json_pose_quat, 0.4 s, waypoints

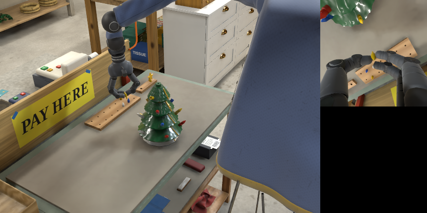R 834 -304 144, -10 0 -100, 66 75 -6, 4, tips 0 -15 158, 15 13 160, -15 10 159. Base. Camera -151 899 1070, 46 -70 -54, -85 -53 -3
{"arm": {"position": [0.834, -0.304, 0.144], "rotation": [0.045, -0.353, -0.935, 0.016], "gripper": 0.004, "thumb": [0.000, -0.015, 0.158], "index": [0.015, 0.013, 0.160], "middle": [-0.015, 0.010, 0.159]}, "base": [0.000, 0.000, 0.000]}

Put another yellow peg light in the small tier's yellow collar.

{"arm": {"position": [0.741, -0.277, 0.216], "rotation": [0.243, -0.263, -0.933, 0.030], "gripper": 0.003, "thumb": [0.000, -0.014, 0.158], "index": [0.015, 0.012, 0.159], "middle": [-0.015, 0.011, 0.159]}}
